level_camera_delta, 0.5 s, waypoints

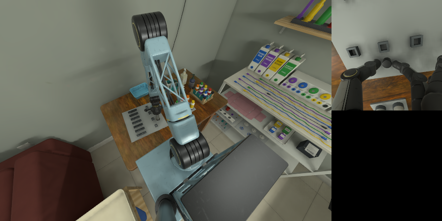R -84 917 564, 1 100 0, -24 0 97, 29, tips 0 -28 176, 30 125 157, 0 25 178, -30 124 157. Camera 948, 0 82 57, 100 0 0

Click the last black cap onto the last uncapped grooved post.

R500499499500499500479t500506499i500493506m500490498r500493506
